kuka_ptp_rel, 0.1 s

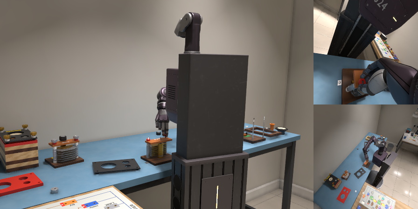R joints 93 25 -108 124 118 -56 -67, 255 14 114, -1 -2 -100, -88 48 0, 11, tips 12 25 105, 20 49 105, 5 48 105, -8 33 49, -17 30 49. Torso joints 649. Base. Camera -959 564 455, 91 -38 -15, -38 -92 1

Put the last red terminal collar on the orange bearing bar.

PTP_REL {A1 -0.14, A2 -0.05, A3 -0.05, A4 -0.19, A5 -0.08, A6 -0.02, A7 -0.12}
GRIP(0.0)
